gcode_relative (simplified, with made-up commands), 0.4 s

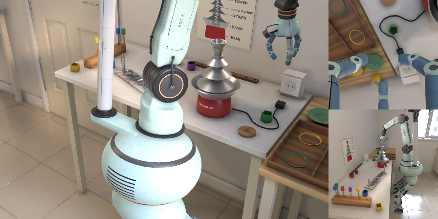R 363 -241 293, 11 -8 -99, 80 60 4, 59, tips 0 -38 147, 32 18 147, -33 19 147. Base. Camera -895 -635 828, 69 51 -52, 59 -80 0

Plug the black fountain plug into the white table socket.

G91 G1 X48.2 Y10.9 Z-73.6 A-4.0 B-11.8 C-2.1 S41.7
M100 (thumb) 0.0 5.8 -1.9
M100 (index) -7.7 -4.6 -2.8
M100 (middle) 7.5 -4.6 -2.8
